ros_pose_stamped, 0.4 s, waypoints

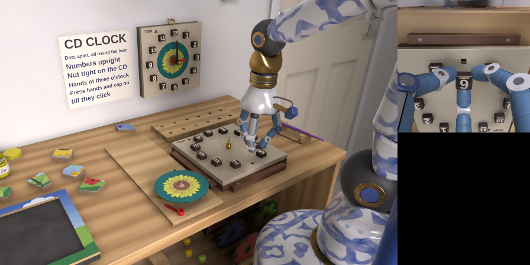R 338 18 87, 1 1 -100, 49 87 1, 21, tips 0 -18 146, 16 9 146, -16 9 146. Base. Camera -166 559 489, 71 -53 -46, -58 -81 3
pose: {position: {x: 0.3384, y: 0.0179, z: 0.0873}, orientation: {x: 0.253, y: 0.967, z: 0.006, w: 0.005}}
gripper: {position: 0.0208}
thumb: {thumb_x: 0.0000, thumb_y: -0.0177, thumb_z: 0.1461}
index: {index_x: 0.0162, index_y: 0.0094, index_z: 0.1463}
middle: {middle_x: -0.0164, middle_y: 0.0093, middle_z: 0.1458}
base: {forward: 0.0000, left: 0.0000, turn_left: 0.000}

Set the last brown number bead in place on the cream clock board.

pose: {position: {x: 0.3349, y: 0.0180, z: 0.0733}, orientation: {x: 0.254, y: 0.967, z: 0.004, w: 0.001}}
gripper: {position: 0.0063}
thumb: {thumb_x: 0.0000, thumb_y: -0.0133, thumb_z: 0.1443}
index: {index_x: 0.0105, index_y: 0.0057, index_z: 0.1436}
middle: {middle_x: -0.0119, middle_y: 0.0070, middle_z: 0.1437}
base: {forward: 0.0000, left: 0.0001, turn_left: 0.000}
